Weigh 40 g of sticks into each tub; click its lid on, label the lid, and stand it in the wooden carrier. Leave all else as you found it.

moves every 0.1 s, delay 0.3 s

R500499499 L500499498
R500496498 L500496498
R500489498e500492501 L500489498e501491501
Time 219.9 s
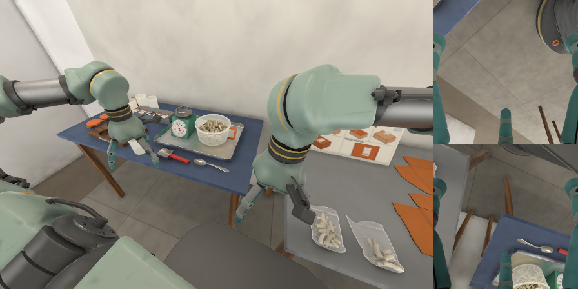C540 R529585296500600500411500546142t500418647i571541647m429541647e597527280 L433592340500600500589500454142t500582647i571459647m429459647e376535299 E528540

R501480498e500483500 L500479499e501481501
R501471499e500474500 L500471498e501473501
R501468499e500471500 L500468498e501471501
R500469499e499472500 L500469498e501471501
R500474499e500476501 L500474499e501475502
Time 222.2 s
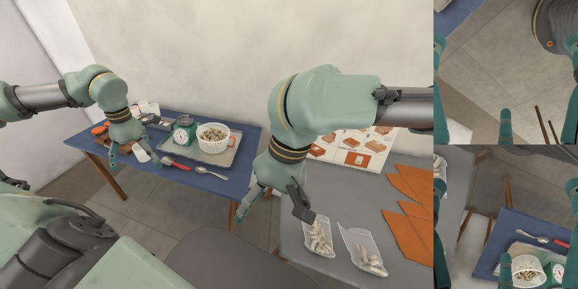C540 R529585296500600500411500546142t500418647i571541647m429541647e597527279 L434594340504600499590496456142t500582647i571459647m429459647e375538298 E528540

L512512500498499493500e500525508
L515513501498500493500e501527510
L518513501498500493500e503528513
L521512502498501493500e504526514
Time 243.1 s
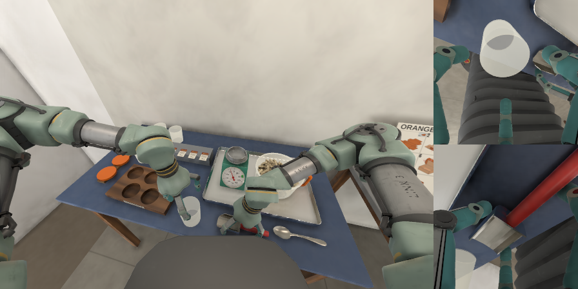C540 R520646305486599503494502400093t500473648i563537647m445532647e592562317 L473619313517598496568491573096t500556646i549472646m452472646e396542308 E500540

Rt500523490i500493501m501489501
Rt500523488i500488501m501483501
Rt500524487i500482502m504480502
R500499499t500525486i497480502m507478502
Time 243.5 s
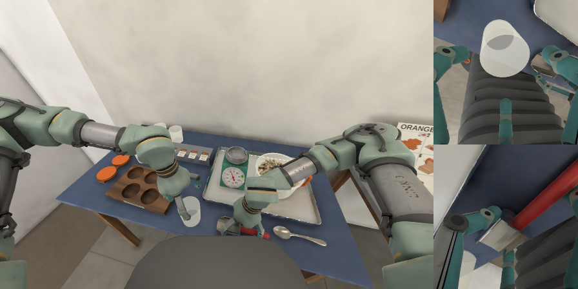C540 R520647305486599503495502400088t500486647i563541646m445538646e592562317 L473619313517598496568491573096t500556646i549472646m452472646e396542308 E500540

Ri495479502m510476501
hold
R500497499
R500483499e499484500 Le499501500
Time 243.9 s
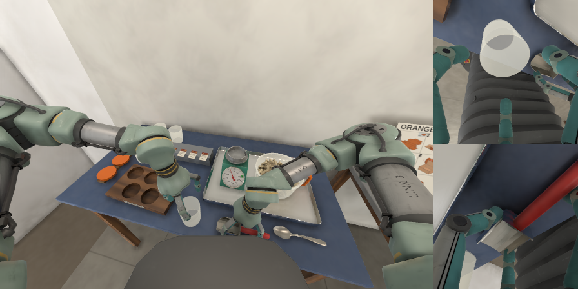C540 R520646305486599503495502400088t500487647i564540646m445539646e592562317 L473619313517598496568491573096t500556646i549472646m452472646e396542308 E500540

R501466500500499499500
R507453506502495498500
R514450512504489497500
R520456518507480495500
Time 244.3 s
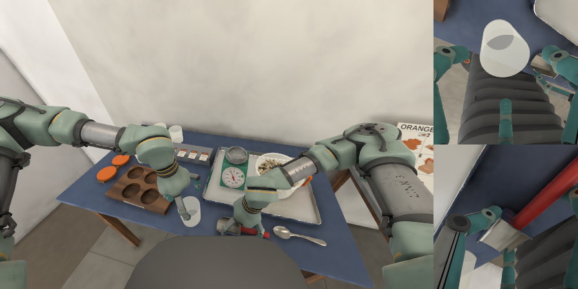C540 R520645305486599503494502400087t500486648i564538646m446538646e592561317 L473619313517598496568491573096t500556646i549472646m452472646e396542308 E500540

R523464520509472492500
R526470523511467491500
R529472526511466490500e511459481
R530472528511466490500
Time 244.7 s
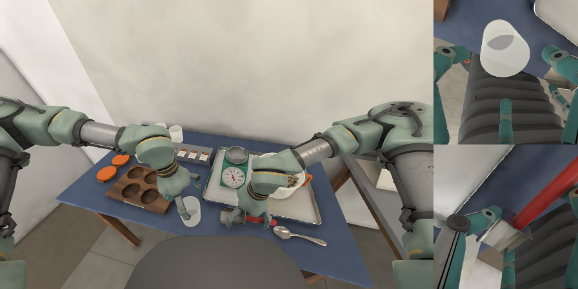C540 R524630309488599506505506400087t500486648i564538646m446538646e595546314 L473618313517598496568491573096t500556646i549472646m452472646e396542308 E500540

R531472528512466490500
R531472527512466490500 L500499499
R532472527512466490500
R531472528512466490500e527487473
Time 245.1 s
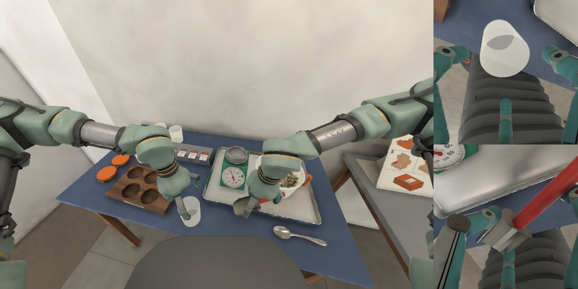C540 R532621317494599514539515409087t500486648i564538646m446538646e599532308 L473618313517598496568491573096t500556646i549472646m452472646e396542308 E500540

R531472528511466490500e531494472
R532472528511466490500e533504472
R532472528512465490500e532506471
R532472528512465490500e533512471
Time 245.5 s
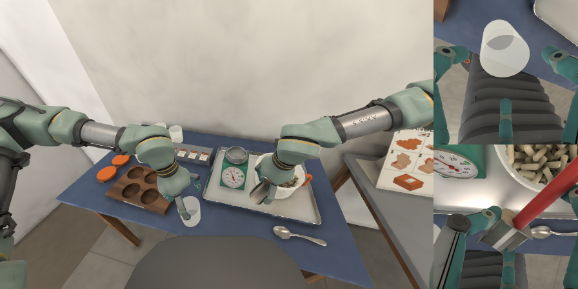C540 R544611328497596527576520439087t500486648i564538646m446538646e607523298 L473619313517598496568491573096t500556646i549472646m452472646e396542308 E500540

R532472528512465490500e529511471
R531472528512466490500e528515472
R531472528512466490500e525516474
R531472528512466490500e522515476
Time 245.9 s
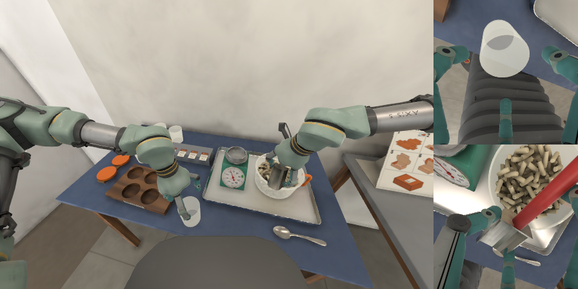C540 R554602339494592538596516476087t500486648i564538646m446538646e618525288 L473619313517598496568491573096t500556646i549472646m452472646e395543308 E500540

R532473528512466491500e517511479
R528475525511469491500
R524479521509475493500
R514486513506484495500
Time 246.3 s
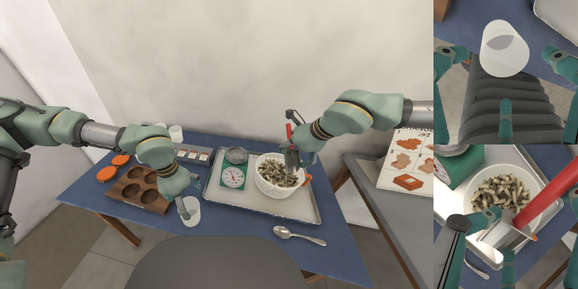C540 R565593349487587547598505517087t500486648i564538646m446538646e627530278 L473619313517598496568491573096t500556646i549472646m452472646e395542308 E500540

hold
hold
hold
R499498498
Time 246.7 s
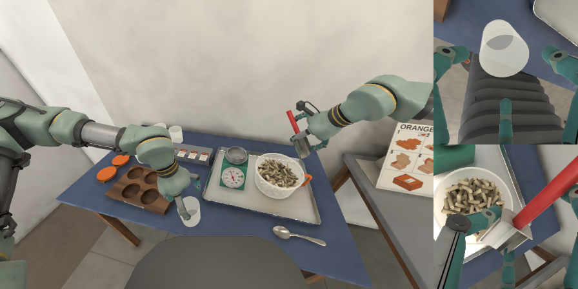C540 R573586357479583551588494547087t500486648i564538646m446538646e631532273 L473619313517598496568491573096t500556646i549472646m452472646e395543308 E500540

hold
hold
R499498498
R498498498
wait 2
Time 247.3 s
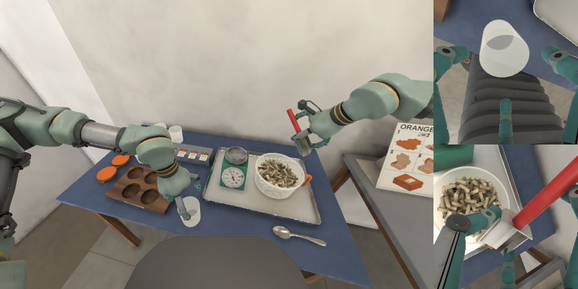C540 R574585357478583551587493548087t500486648i564538646m446538646e631533273 L473619313517598496568492573096t500556646i549472646m452472646e395543308 E500540

hold
L501516498501500500500
L502532498
L502544498
L500541499
L500528499
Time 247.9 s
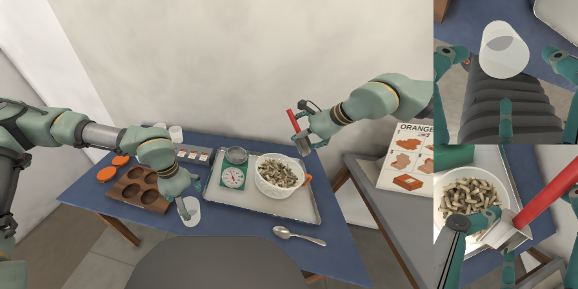C540 R573585357478583551587493548087t500486648i564538646m446538646e631532273 L473621313517598496568491573096t500556646i549472646m452472646e395543308 E500540

hold
hold
hold
hold
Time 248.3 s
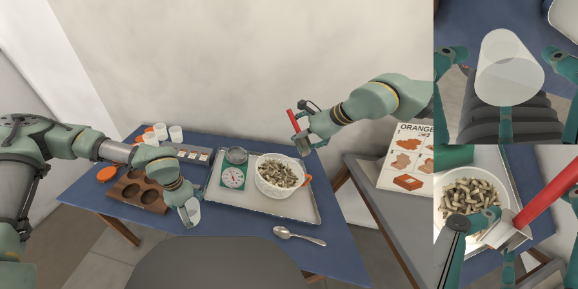C540 R573585357478583551587493548087t500486648i564538646m446538646e631532273 L474634312517598496568491573096t500556646i549472646m452472646e397553311 E500540

hold
hold
hold
L498498499
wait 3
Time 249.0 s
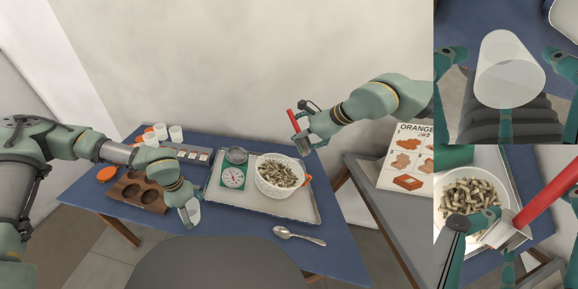C540 R573585357478583551587493548087t500486648i564538646m446538646e631532273 L474635313517598496568491573096t500556646i549472646m452472646e397553311 E500540

Lt500495500i496502500m504502500
Lt500488500i489506500m511506500
Lt500488500i489506500
Lt500489500i489506500m511506500
Lt500489500i490506500m510506500
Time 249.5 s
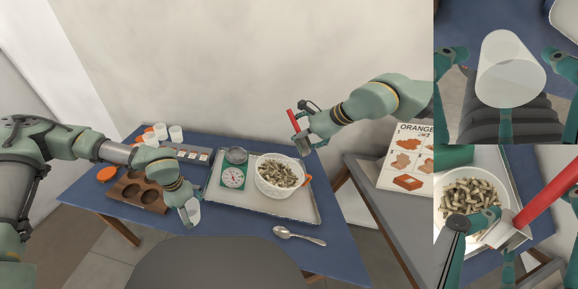C540 R573585357478583551587493548087t500486648i564538646m446538646e631532273 L474634313517598496568491573093t500554646i547472646m453473646e397553311 E500540

Lt500498500i497502500m503502500
Lt500496499i493504499m507504499
Lt500495498i492505498m508505498
L499497499
L500484499t500495499
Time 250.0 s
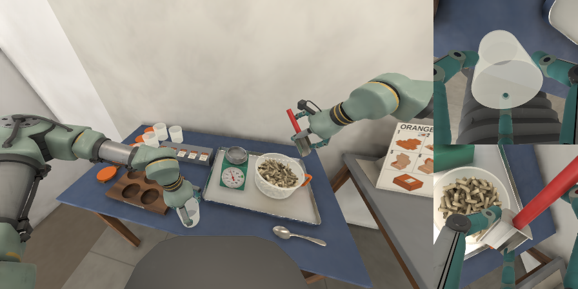C540 R573585357478583551587493548087t500486648i564538646m446538646e631532273 L474634313517598496568491573072t500543647i538478647m462478647e397553311 E500540

L500466499i493503499
L502447502e501464494
L506436506500499501500m507504499e504456494
L516437518500493500500e515460499
